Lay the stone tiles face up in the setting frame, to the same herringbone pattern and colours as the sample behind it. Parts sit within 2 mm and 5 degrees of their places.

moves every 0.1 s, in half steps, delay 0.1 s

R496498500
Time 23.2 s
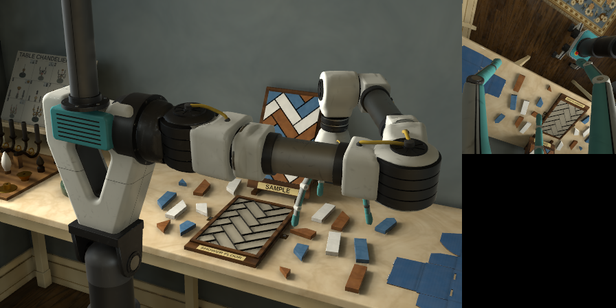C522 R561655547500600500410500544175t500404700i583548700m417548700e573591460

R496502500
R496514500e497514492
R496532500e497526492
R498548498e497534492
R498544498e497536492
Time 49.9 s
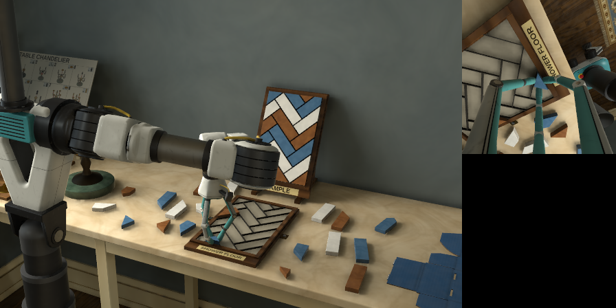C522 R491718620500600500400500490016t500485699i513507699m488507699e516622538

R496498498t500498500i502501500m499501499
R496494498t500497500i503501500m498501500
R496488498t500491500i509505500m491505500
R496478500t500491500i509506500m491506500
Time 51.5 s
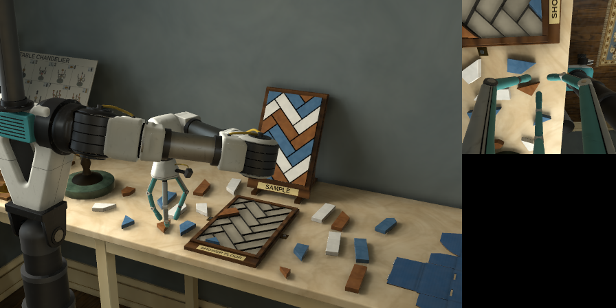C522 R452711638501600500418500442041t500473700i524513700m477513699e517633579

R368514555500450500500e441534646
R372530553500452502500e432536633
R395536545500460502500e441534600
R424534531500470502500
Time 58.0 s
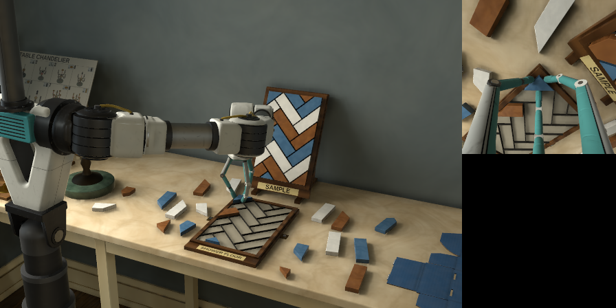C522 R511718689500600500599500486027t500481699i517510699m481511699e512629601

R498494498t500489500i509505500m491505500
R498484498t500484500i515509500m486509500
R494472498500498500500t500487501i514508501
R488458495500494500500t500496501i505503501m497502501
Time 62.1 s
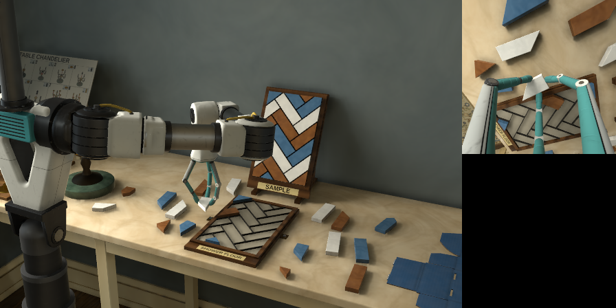C522 R482711667500600500598500521034t500477699i517511698m477514699e517626588

R538498394500598500500m517486494
R538506394500600500500i489494497
R535514398498596500500
R528516416498578500500
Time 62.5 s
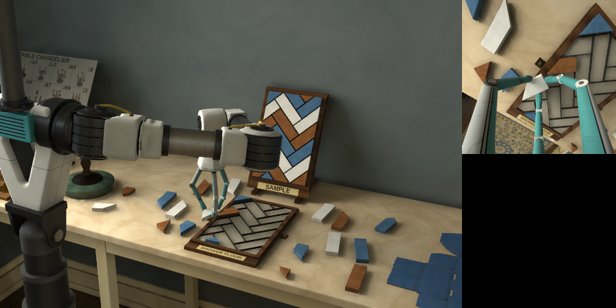C522 R489711649500600501594500465033t500477699i516511698m476513699e519625569

R520512439498558500500
R510506467498534500500
hold
hold
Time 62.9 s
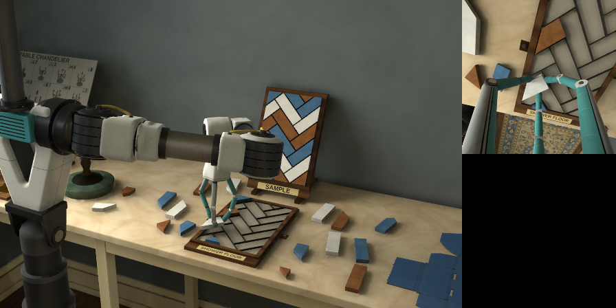C522 R493713640500600500578500438033t500477699i516511698m476513699e519624557

hold
R496496498t499513497i490494497
hold
R496500500502498500500
R496506502502494502500
R496512504
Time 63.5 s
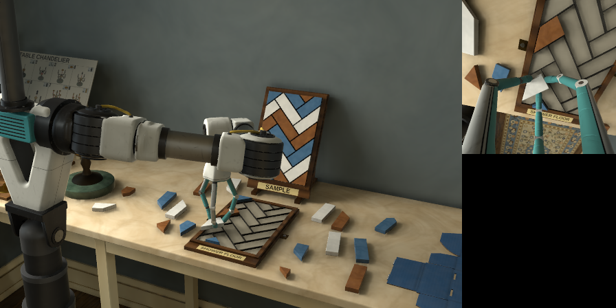C522 R493714639500600500578500437034t500477699i516511698m476513699e519624556

R496514502t499514496i491494497m518486493
R496514502500498500500
R498514500
R498510500
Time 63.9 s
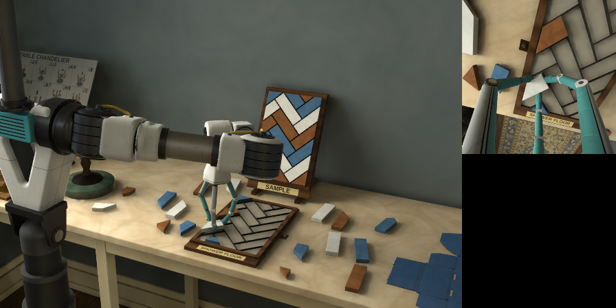C522 R492716640499600500579501439034t500477699i517510698m477513699e519625557

R498506498
hold
hold
hold
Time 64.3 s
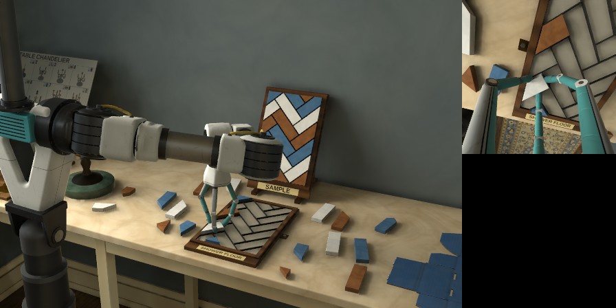C522 R492718640499600500579501439033t500477699i517510698m477513699e519625557

Rt500507499i496497499m509493498
R498496500t500501500i500500501m500500501
Rt500499500i501501500m499501500
Rt500499500m499501500
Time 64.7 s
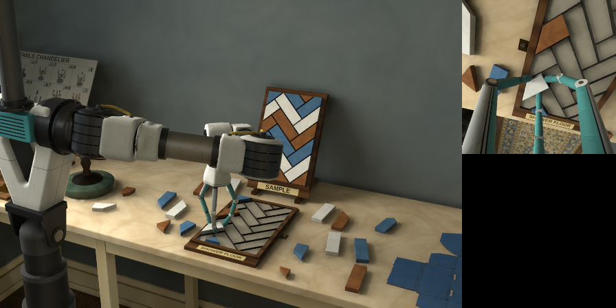C522 R493718640499600500579501439036t500476700i518511699m476514700e519625557

Rt500498499i502501499m499500499
R496494500t500498500i503501500m498501500
R496486500t500492500i510506501m493504500
R496478500t500487500i514508501m490506500e500488496
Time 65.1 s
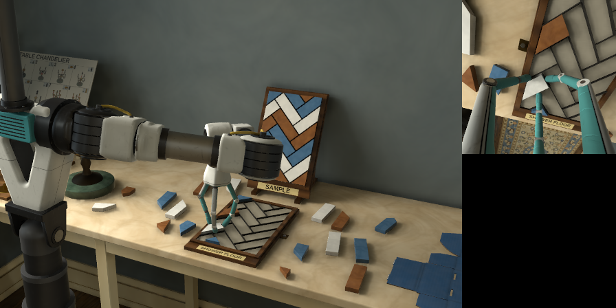C522 R492717640499600500579501439042t500473699i520512699m474516699e519625557

R490466501500498500500m493504500
R477460506500494500500t500495500m498501500
R441468518500484500500i502501500
R403480533500474500500
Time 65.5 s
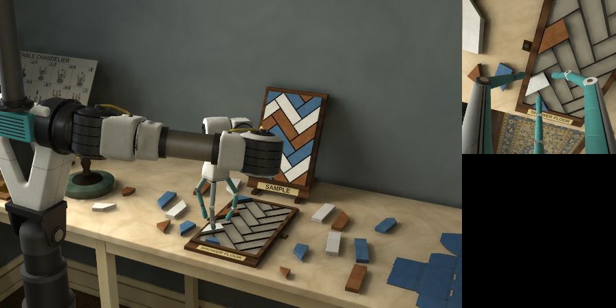C522 R491712640499600500580501440065t500461699i533520699m466520699e519624557

R375492543500468498500
R362496548500464498500e494516612
R358498548500462500500
R358496548500462500500
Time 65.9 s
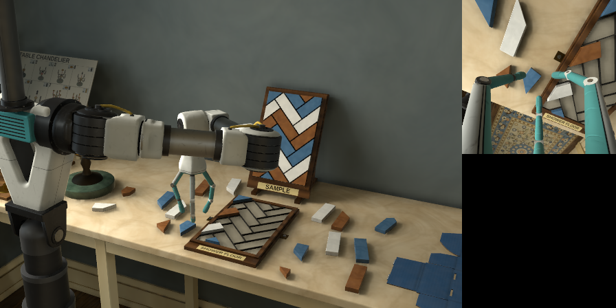C522 R471711648500600500590500456065t500461699i534520699m466520699e519626572

R358496548500462500500
R358498548500462500500
R358498548502462500500
R358498548502462500500e440514630
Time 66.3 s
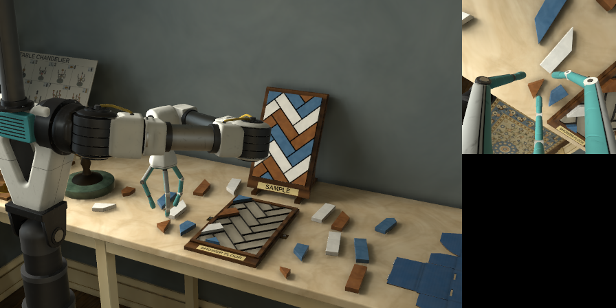C522 R448711656500600500597500477065t500461699i534520699m466520699e514629595

R358498548502462500500
R358498548500464500500
R358498548500464500500
R358500548500462500500
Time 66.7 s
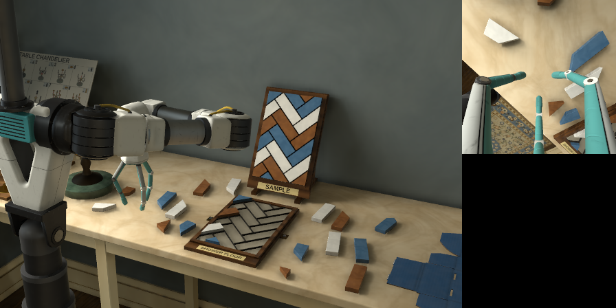C522 R425711665500600500600500499065t500461699i534520699m466520699e503632618

R358514548502462500500
R362528546502464500500
R387536536502470502500
R418534526500478502500
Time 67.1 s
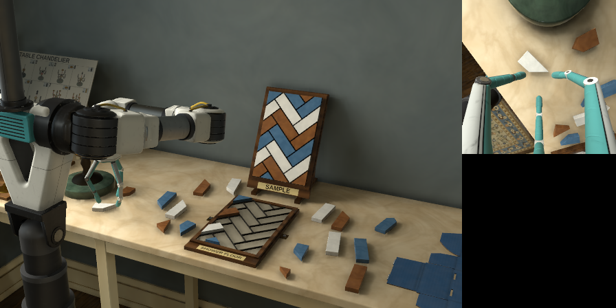C522 R402714673500600500598500520065t500461699i534520699m466520699e485635637

R453522513
R477510506502494500500
hold
hold
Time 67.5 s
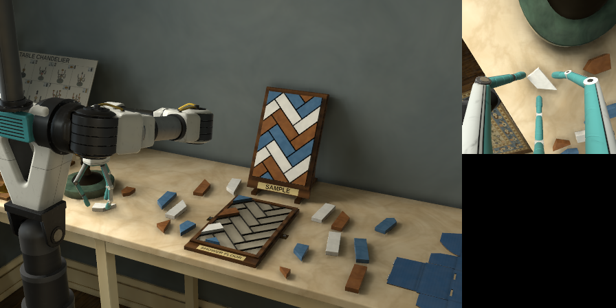C522 R394718676500600500596500527065t500461699i534520699m466520699e476638643

hold
R498510502t500505500i495497500m505497500
R498522504t500511500i491494500m509494500
R498522504500502500500t500512500i490494500m510494500
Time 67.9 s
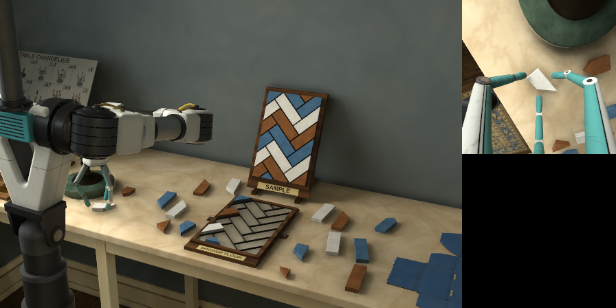C522 R394719676500600500596500527059t500464699i531518699m469518699e476638643

Rt500512500i490494500m510494500
Rt500497500i490494500m510494500
R498500500500500500500t500502499i497498499m505497498
Rt500508497i492496496m510494496
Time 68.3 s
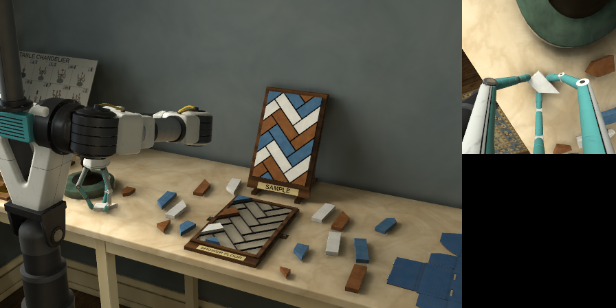C522 R394721677500600500596500527041t500472700i522512700m476514700e476639643

Rt500514496i485493494m516492494
Rt500513497i483492495m517490495
Rm517489494
Ri484492495
hold
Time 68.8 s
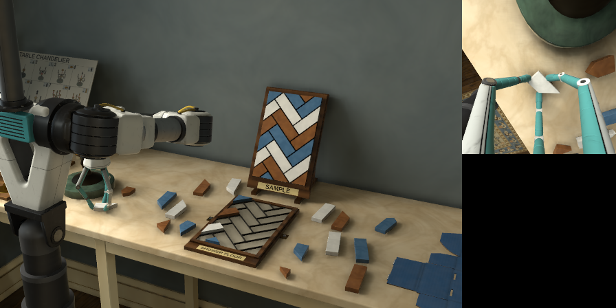C522 R394721677500600500596500527038t500474698i521511699m477513699e476640643

Ri484493495m517490494
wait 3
R498492498
R500482498
R506460498500506500500
R520444499500516500500i483494495m517490495
R560440500500544500500
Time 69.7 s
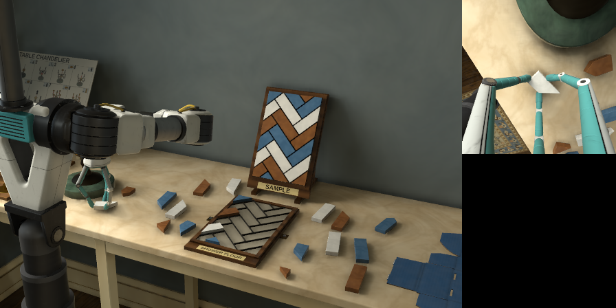C522 R395719677500600500597500526038t500474698i521511699m477513699e476638643

R604450502500572500500
R640468502500594500500
R654482501498604500500
R658494501498608498500
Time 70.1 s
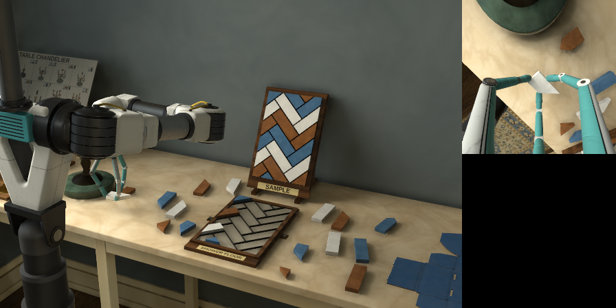C522 R409711677499600501600501492038t500474698i521512699m477514699e488634635

R656496501498610498500m518491494
R656498501500610498500
R658498503500610498500
R658498501500610498500
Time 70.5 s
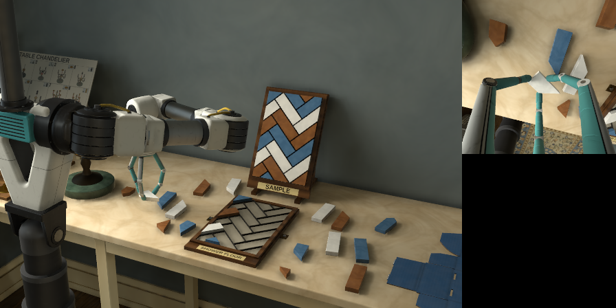C522 R436710677499600500576500435038t500475698i521512699m477514699e502634618

R658498501500610498500e549486411
R658498501500610498500
R658496501500610498500
R658496501500610498500
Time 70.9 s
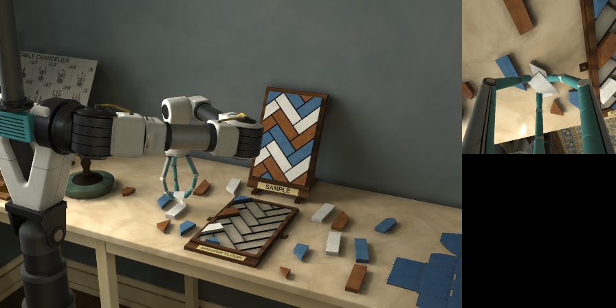C522 R463710678500600500522500402038t500475698i521512699m477514699e511632603

R658498501500610498500
R658504503500610498500
R654510503500606498500
R624516501500586498500
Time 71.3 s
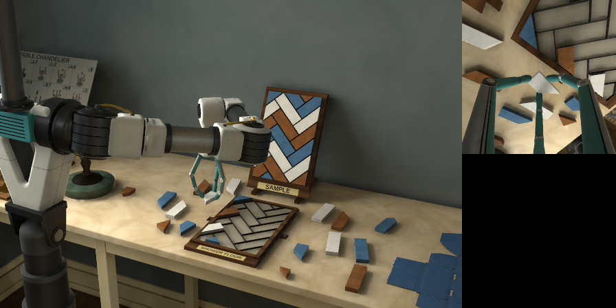C522 R490710678500600500459500409038t500475698i521512699m477514699e515631593

R590514499500562498500i483494495m519492494
R548508499500536498500
hold
hold
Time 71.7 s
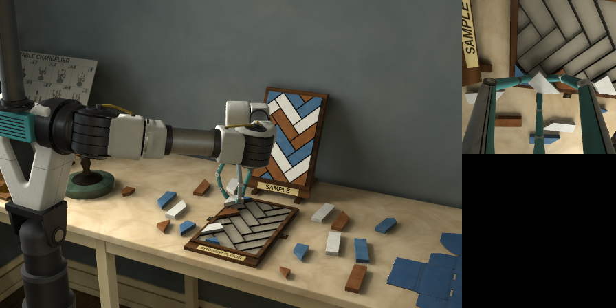C522 R507713678500600499426499433038t500475698i521513699m477515699e515632590

hold
hold
R500502500502508500500
R504508500502514500500
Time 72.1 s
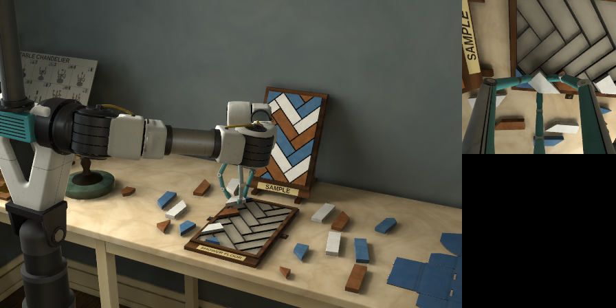C522 R508713678500600500424500435038t500475698i521513699m477515699e515632590

R504514498
R502516498500508500500
R498516500i482495495m518491495
R496514500
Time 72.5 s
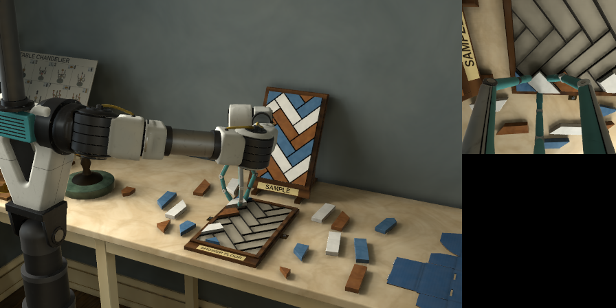C522 R509716678500600500420500440038t500475698i521513699m477515699e515633589

hold
R498502498
hold
hold
R498498500500500500500t500505499i491497498m510496498
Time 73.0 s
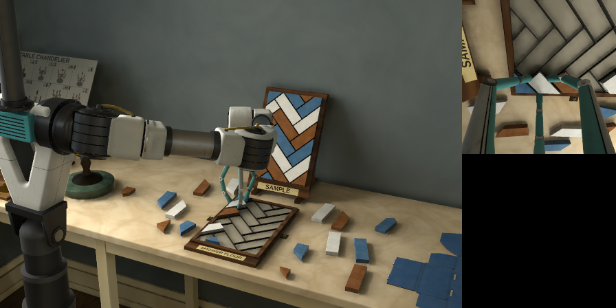C522 R509718678500600500420500440038t500476698i520514699m477515700e515634590

Rt500499500i500499500m501500500
Ri501500500m499500500
Rt500499500i501501500m498501500
R496496500t500498500i501502500m498501500
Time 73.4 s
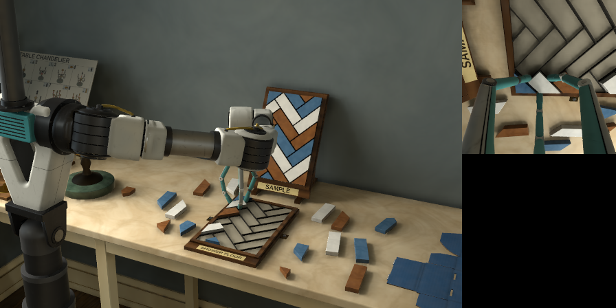C522 R509718678500600500420500440042t500474699i523514699m476516700e515634590

R496494500t500497500i501502500m497501500
R496486498t500491500i508504500m491504500
R496478500t500492501m493503500
R490466501500498500500t500494501i506502500
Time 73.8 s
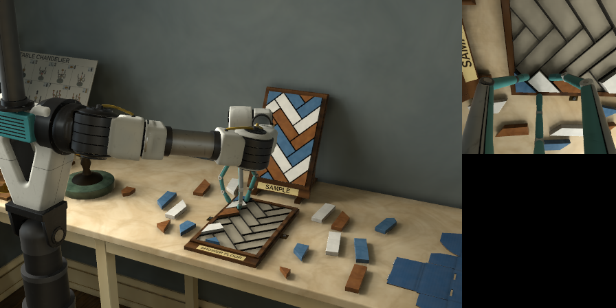C522 R509717678500600500420500440055t500467699i528517700m470518699e515633590

R476460504500494500500i503501500m499500500
R435466515500484500500
R392480528500472500500i501500500e487498545
R359490538500464500500e479502563
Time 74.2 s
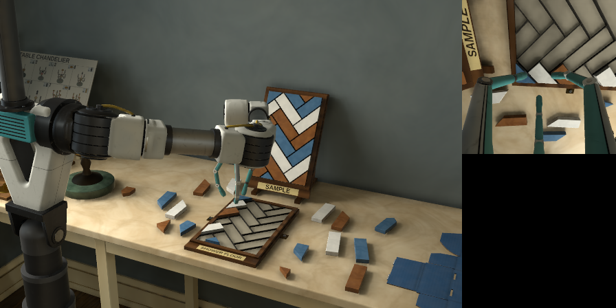C522 R503711680500600500423500436061t500463700i532519699m468519699e515632591

R347496541500460500500
R341496541500458500500
R341496541500458500500
R341496543500458500500
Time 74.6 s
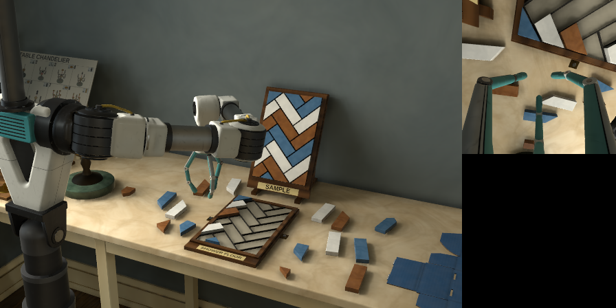C522 R479711687500600500440500420061t500463700i532519699m468519699e511632602

R341498543500458500500
R341498541500458500500
R341498541500458500500
R341498541500460500500
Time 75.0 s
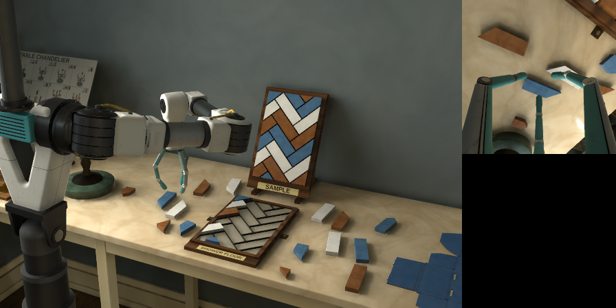C522 R453711694500600500461500408061t500463700i532519699m468519699e502634618

R341500541500460500500
R341514541502458500500
R345528541502460500500
R371536533502468500500
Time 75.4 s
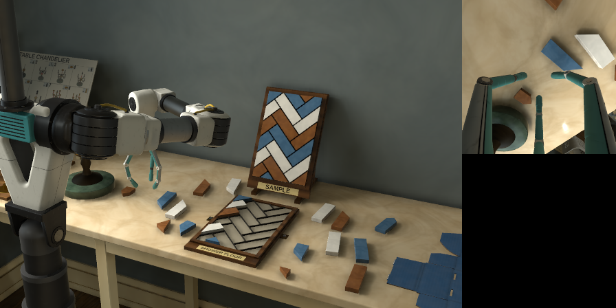C522 R427712702500600500484500401061t500463700i532519699m468519699e488636635

R406534523500476500500
R447522512
hold
hold
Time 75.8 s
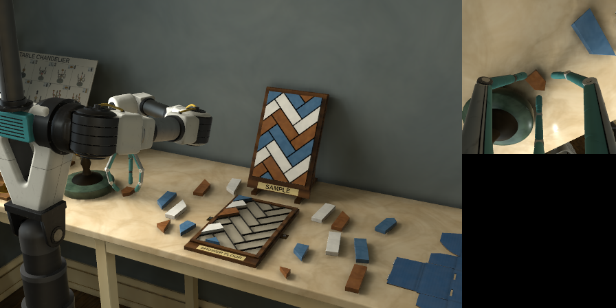C522 R412718706501600499497499400061t500463700i532519699m468519699e475639644

hold
hold
R498512500t500506500i495497500m505497500
R500522502t500511500i490494500m509494500
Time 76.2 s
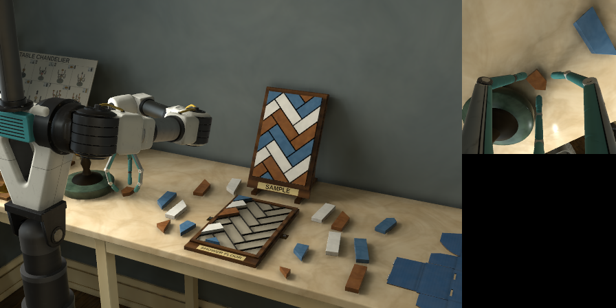C522 R411718706500600500497500400061t500463700i532519699m468519699e474639644

R500522502t500512500i490494500m510494500
Rt500499500i489494500m510494500
Rt500501499i499499499m502499499
R498500500502500500500t500507498i495497498m507496498
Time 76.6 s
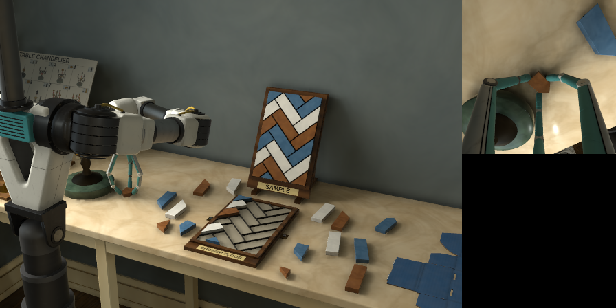C522 R412721706500600500497500400041t500471700i522512700m476514700e474641644

Rt500513497i488494496m513493496
Rt500515496i483491494m518490494
Rm518489494
Rt500512497
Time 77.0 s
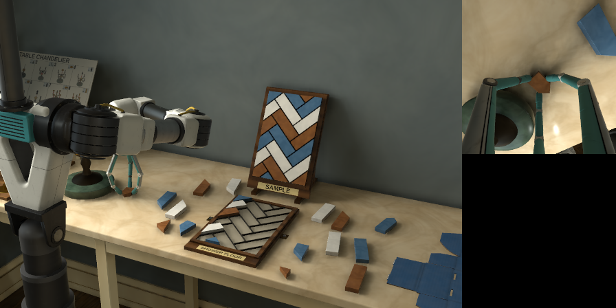C522 R412721707500600500497500400038t500475699i521512699m477514699e474641644

Ri484492495
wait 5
R498492500
R498482498
R502462494500502500500
R511444483498506500500i483493495
R539440457496514500500
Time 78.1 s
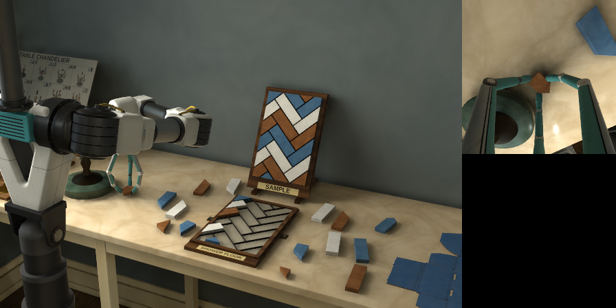C522 R412719706500600500497500400038t500475699i521512699m477514699e475640644

R567448427494522498500
R591466404492528497500m517490495
R600482391490532497500
R602492389490534495500
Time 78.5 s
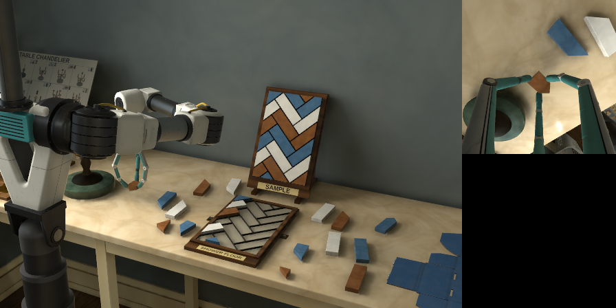C522 R421711697501600498486498401038t500475699i520512699m476514699e485636637

R600498389490534495500
R600498389490534495500i484493495m518490494
R600498389490534495500e576488391
R602498389490534493500e572484385
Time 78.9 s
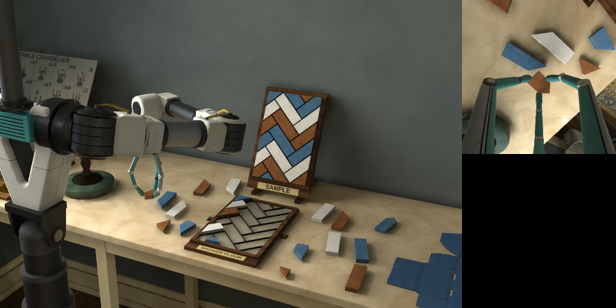C522 R439710678502600493467494406038t500475699i520512699m476514699e500636620

R602498389490532493500e565482380
R602498389490532493500e559482374
R600498389490532493500
R600498389490534493500
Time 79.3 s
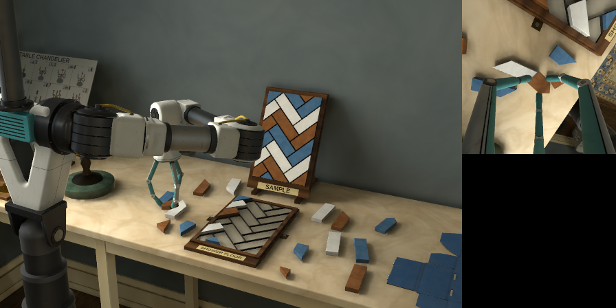C522 R456710659503599488450491414038t500475699i520512699m476514699e512633600

R600498389490534493500
R600502389491534491500m518491494
R598508393491532491500
R581512412493526491500
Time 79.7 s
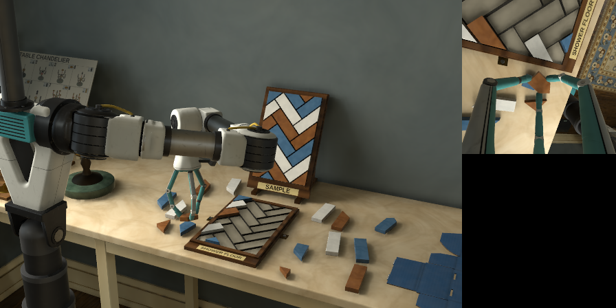C522 R473710640503598483434489426038t500475699i520512699m476514699e518630578

R557512436494518494500
R531506464496510496500
Ri483494495m519491494
hold
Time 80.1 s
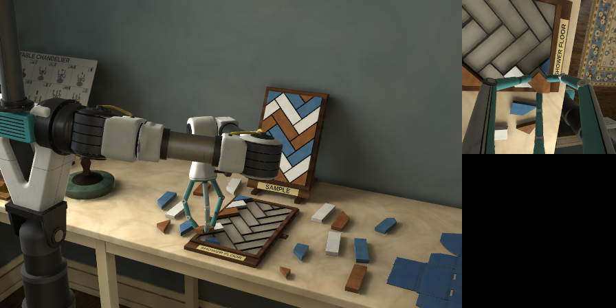C522 R485712627504598479425490435038t500475699i520512699m476514699e519628563

hold
hold
R498504502500508498500
R498510504500514498500
R498514504500514498500
